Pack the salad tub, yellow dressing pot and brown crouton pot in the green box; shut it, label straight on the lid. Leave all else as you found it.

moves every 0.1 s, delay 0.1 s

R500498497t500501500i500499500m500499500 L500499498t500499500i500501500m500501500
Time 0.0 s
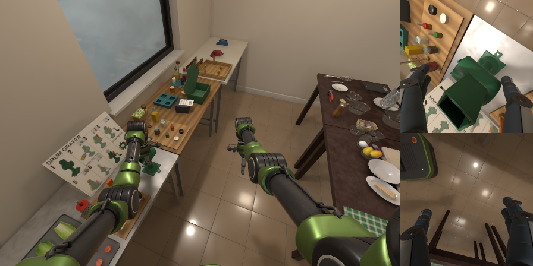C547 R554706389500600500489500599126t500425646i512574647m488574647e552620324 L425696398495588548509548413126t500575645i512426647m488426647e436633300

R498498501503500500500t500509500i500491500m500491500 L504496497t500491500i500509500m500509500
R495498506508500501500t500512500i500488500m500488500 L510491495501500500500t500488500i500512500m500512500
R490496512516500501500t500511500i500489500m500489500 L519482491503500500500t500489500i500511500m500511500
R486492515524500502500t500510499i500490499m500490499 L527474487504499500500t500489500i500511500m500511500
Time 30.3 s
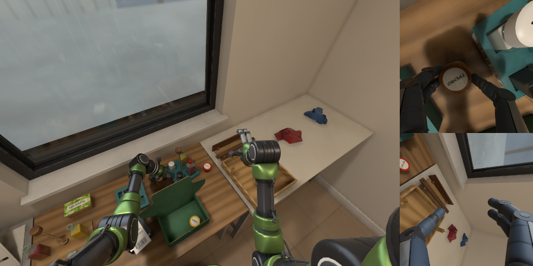C547 R543646375490542590496409542079t500451646i512547647m488547647e552657262 L442731372500599514600500501045t500514645i512452647m488452647e436646283

Lt500493498i500504499
Li500505500
Li500507500
Lm500503499
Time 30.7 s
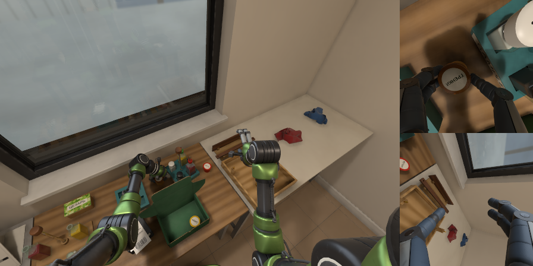C547 R543646375490542590496409542079t500451646i512547647m488547647e552657262 L442731372500599514600500501043t500512645i512452647m488452647e436646283

Lm500504500
Lm500505500
hold
L500496499
L500489499
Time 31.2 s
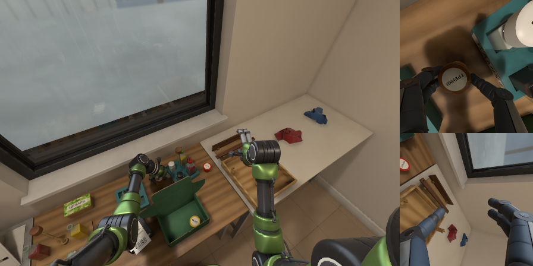C547 R543646375490542590496409542079t500451646i512547647m488547647e552657262 L442731372500599514600500501042t500512645i512452647m488453647e436646283

L501477498500499500500
L503464496501497501500
L506451493503492501500
L511442489505487501500
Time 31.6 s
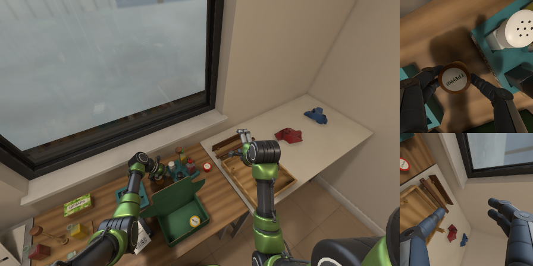C547 R543646375490542590496409542079t500451646i512547647m488547647e552657261 L443725372500599514600500502042t500512645i512452647m488453647e437647280

L514435486508482501500
L517431484509479501500
L519429482510476501500
L520429482510475502500
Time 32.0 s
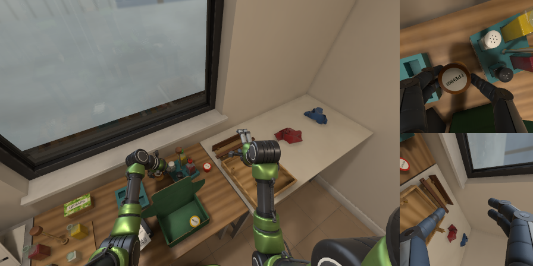C547 R543646375490542590496409542079t500451646i512547647m488547647e552657262 L447703368495597522598500522042t500512645i512452647m488453647e440654264

L521429481510474502500
L521429481511475502500
L522430479510477502500
L523432476510479503500
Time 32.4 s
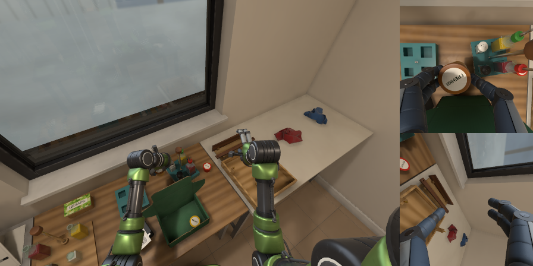C547 R543646375490542590496409542079t500451646i512547647m488547647e552657262 L452684363486595529589499545042t500512645i512452647m488453647e443656257

L524435470508482504500
L526439465507486506500
L528446458505492508500
L531455451503499510500
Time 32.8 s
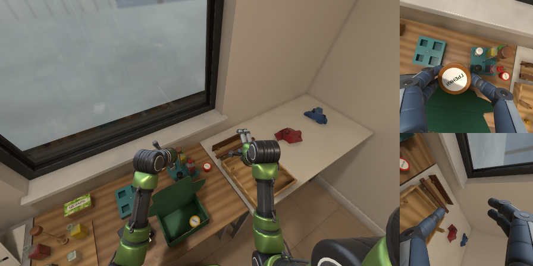C547 R543646375490542590496409542079t500451646i512547647m488547647e552657262 L460663355476591534578498562042t500512645i512452647m488453647e445657253

L532467444500505512500
L532479439497512513500
L530495437494515512500
L526512438492516509500
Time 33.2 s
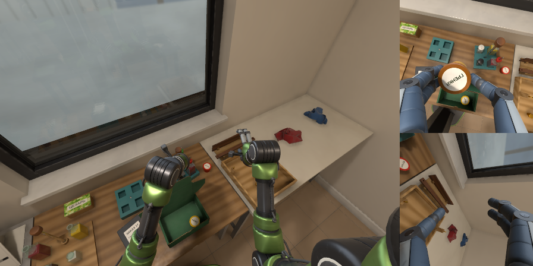C547 R543646375490542590496409542079t500451646i512547647m488547647e551657262 L470650339466587537579506561042t500512645i512452647m488453647e447657249

L521530444491513505500
L515545451491510500500
L509557459491506496500
L504564467492502492500
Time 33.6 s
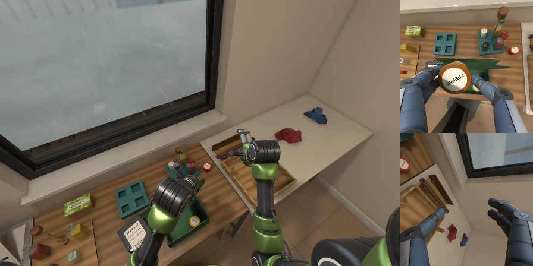C547 R543646375490542590496409542079t500451646i512547647m488547647e551657262 L478659320465587534587516546042t500512645i512452647m488453647e439658234

L500569473493499490500
L497571479494497488500
L495572482494496487500
L494572483494495486500
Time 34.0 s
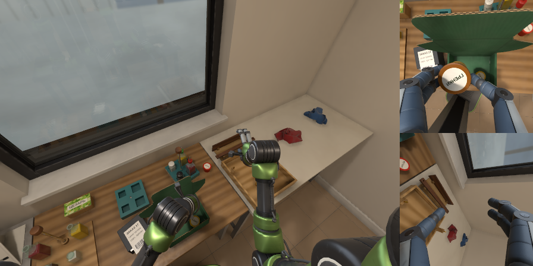C547 R543646375490542590496409542079t500451646i512547647m488547647e552657262 L478681312475593527588511546042t500512645i512452647m488453647e430655220

L495566485495495487500
L496555487496495489500
L497539491497497492500
L498522494
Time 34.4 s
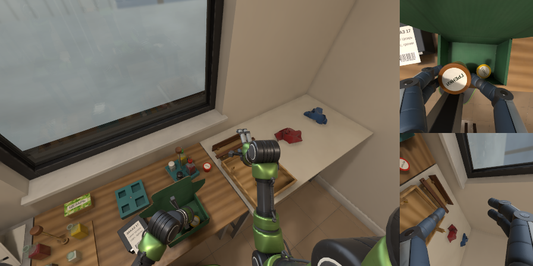C547 R543646375490542590496409542079t500451646i512547647m488547647e552657262 L477700308485597521587503550042t500512645i512452647m488453647e428653213

hold
hold
hold
hold
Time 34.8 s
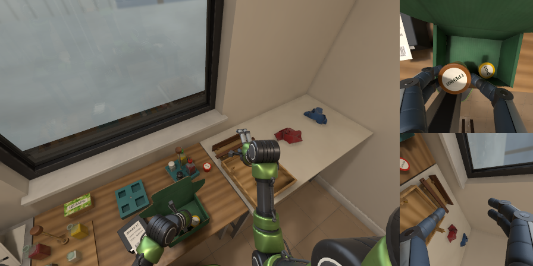C547 R543646375490542590496409542079t500451646i512547647m488547647e552657262 L477705306489598519586500551042t500512645i512452647m488453647e428653210

L500505499499500500500
L500511500498499499500
L500521500496499498500
L500528500496499497500
L501533500496500497500
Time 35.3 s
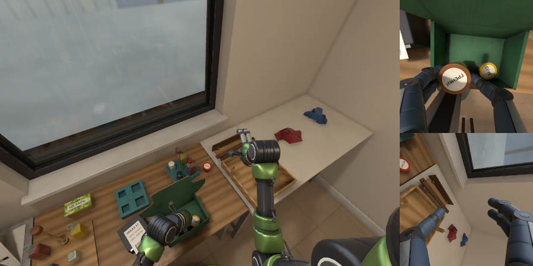C547 R543646375490542590496409542079t500451646i512547647m488547647e552657262 L477709307490598516586500551042t500512645i512452647m488453647e429653211

L500534500497500498500
L500534499498500498500
L500533499
L500530498499500499500
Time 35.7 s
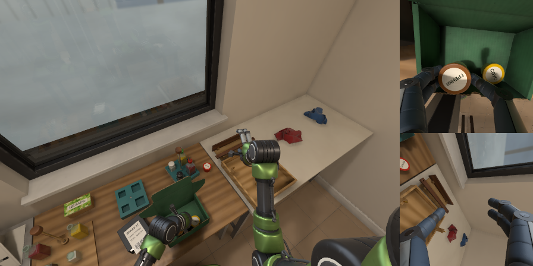C547 R543646375490542590496409542079t500451646i512547647m488547647e552657262 L477720307492599513586500551042t500512645i512452647m488453647e431654212

L500525499
L500518499
L500512499
L500507499
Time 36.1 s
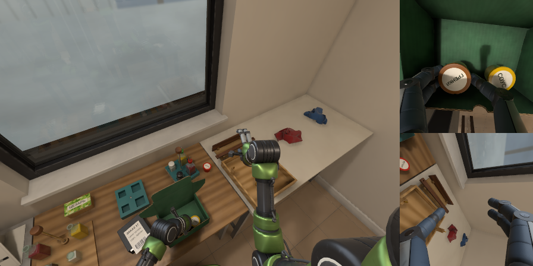C547 R543646375490542590496409542079t500451646i512547647m488547647e552657262 L477728307493599512586500551042t500512645i512452647m488453647e432654214

hold
hold
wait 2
Lt500503499i500493499m500493499
hold
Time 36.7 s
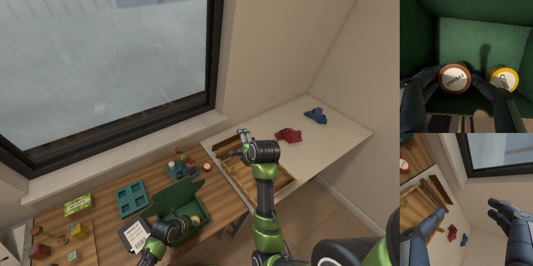C547 R543646375490542590496409542079t500451646i512547647m488547647e552657262 L477730306493599512586500551042t500512645i512452647m488453647e432654214

Lt500503499i500493499m500493499
Lt500504500i500495500m500495500
Lt500506501i500498500
Lt500507501i500498500m500498500
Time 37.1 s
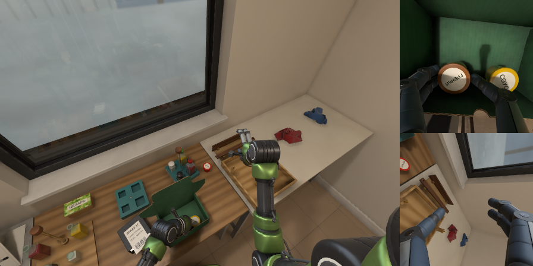C547 R543646375490542590496409542079t500451646i512547647m488547647e552657262 L477730306493599512586500551053t500515644i512445646m488445646e432654214

Lm500498500
hold
Lm500499500
hold
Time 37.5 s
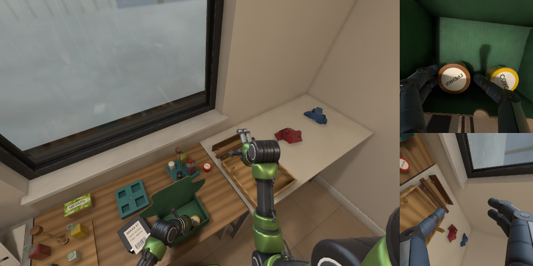C547 R543646375490542590496409542079t500451646i512547647m488547647e552657262 L477730306493599512586500551062t500522645i512443646m488443646e432654214

hold
L500493499
L500486499
L500475499
L500468499500502500500
L501463499500505500500
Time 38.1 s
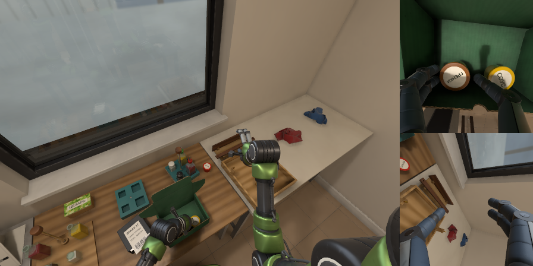C547 R543646375490542590496409542079t500451646i512547647m488547647e552657262 L477725307493599512586500551062t500522645i512443646m488443646e431654213

L500464499500509500500
L500469499500511500500
L500477499500511500500
L500486499
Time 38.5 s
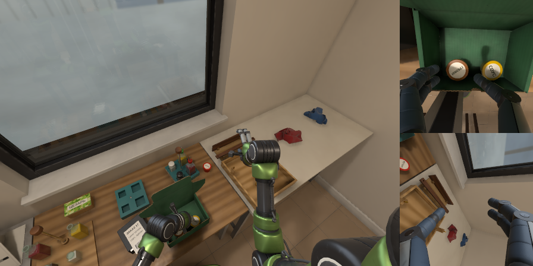C547 R543646375490542590496409542079t500451646i512547647m488547647e552657262 L477715307494599513589499545062t500522645i512443646m488443646e431654212

hold
L500497499
hold
hold
